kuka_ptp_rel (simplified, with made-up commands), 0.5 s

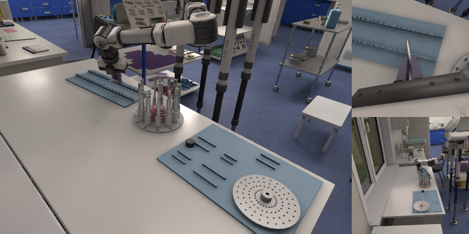R joints -53 89 102 117 72 77 86, 592 -87 92, -34 -22 -91, -56 83 1, 8. Torso joints 649. Base. Camera 1138 751 529, -64 -56 -53, -69 72 7

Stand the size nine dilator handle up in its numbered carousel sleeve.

PTP_REL {A1 -2.37, A2 16.01, A3 0.56, A4 13.24, A5 16.62, A6 -1.97, A7 -41.94}
GRIP(0.0)
